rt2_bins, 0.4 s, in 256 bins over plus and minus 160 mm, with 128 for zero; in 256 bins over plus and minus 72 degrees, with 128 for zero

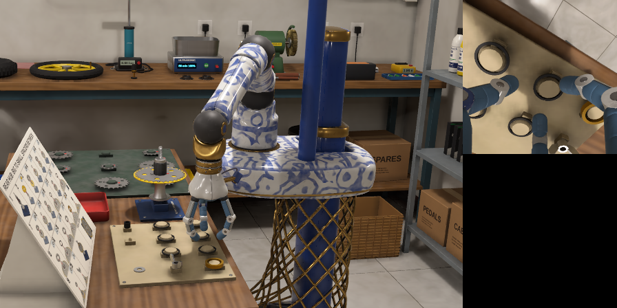R 306 539 51, 0 -1 -100, -1 100 -1, 49, tips 0 -34 147, 27 16 146, -28 16 146. Base. Camera 602 2030 689, -22 -93 -28, -98 21 4

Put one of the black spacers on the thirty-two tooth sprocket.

0 126 135 123 129 128 128 166 128 128 128 128 128 128 128 128 128 128 128 128
